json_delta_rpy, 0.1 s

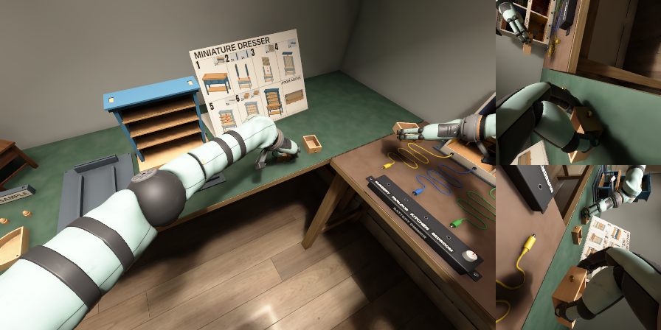R 653 -496 110, 70 -4 -71, 7 100 1, 54, tips 13 7 104, 18 73 105, 4 74 105. L 658 -125 19, 41 3 -91, -8 100 0, 39, tips 13 -13 104, 18 -64 105, 3 -64 105. Base. Camera 183 -4 522, 66 -1 -75, -1 -100 0

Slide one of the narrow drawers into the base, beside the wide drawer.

{"right": {"position": {"x": -1.4, "y": 10.8, "z": -0.7}, "rotation": {"roll": -1.1, "pitch": 2.1, "yaw": 1.9}, "grip": 0.49}, "left": {"position": {"x": 0.9, "y": 0.1, "z": 5.0}, "grip": 0.30}}
